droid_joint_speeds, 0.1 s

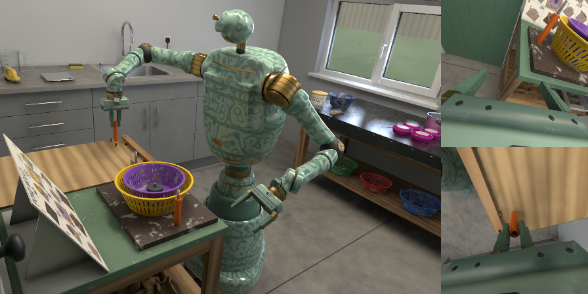R joints 109 70 -116 107 -117 88 -72, 442 -384 121, 0 0 -100, 99 -12 0, 19. L joints -36 28 23 123 -126 32 -31, 365 388 34, 86 -18 -48, -13 -98 13, 110. Torso joints 316. Base. Camera 1082 983 677, -64 -66 -40, -74 66 9

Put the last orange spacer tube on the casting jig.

[0.23, -0.46, -0.02, 0.09, 0.18, 0.10, 0.43, 0.87, -0.01, 0.00, 0.02, 0.03, -0.01, 0.02, 0.02, 0.00, -0.007, 0.000, 0.000, 0.00]
